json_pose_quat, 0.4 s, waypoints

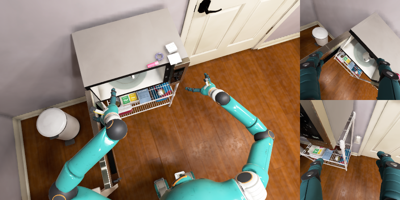R 654 -298 71, 74 16 -66, 27 -96 7, 126, tips 0 -75 146, 12 74 147, -12 74 147. L 584 241 372, 65 18 -74, 59 -73 34, 126, tips 0 75 146, 12 -74 147, -12 -74 147. Camera 308 122 1198, 28 -9 -96, -31 -95 0
{"right": {"position": [0.654, -0.298, 0.071], "rotation": [0.023, -0.900, -0.137, -0.414], "gripper": 0.126, "thumb": [0.000, -0.075, 0.146], "index": [0.012, 0.074, 0.147], "middle": [-0.012, 0.074, 0.147]}, "left": {"position": [0.584, 0.241, 0.372], "rotation": [0.048, 0.858, 0.366, 0.357], "gripper": 0.126, "thumb": [0.000, 0.075, 0.146], "index": [0.012, -0.074, 0.147], "middle": [-0.012, -0.074, 0.147]}}

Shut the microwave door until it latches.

{"left": {"position": [0.566, 0.306, 0.374], "rotation": [0.102, 0.857, 0.387, 0.324]}}
